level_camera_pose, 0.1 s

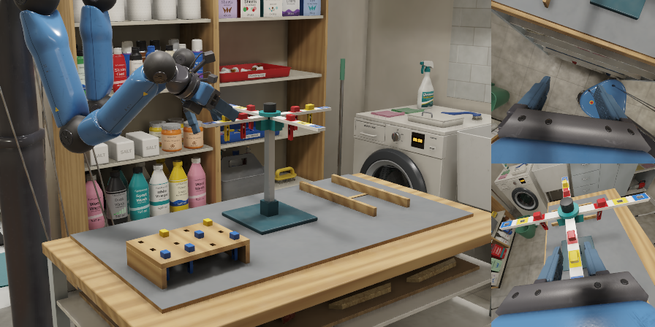R -48 295 1608, 68 57 47, 57 0 -82, 42. L -124 416 2038, 33 92 -21, -71 9 -70, 84. Base. Camera 612, 0 26 97, 100 0 0
R488574652568557547557500418042 L469604760533592479429509430084 B500500500

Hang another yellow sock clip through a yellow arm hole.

R488572652568557547557500418042
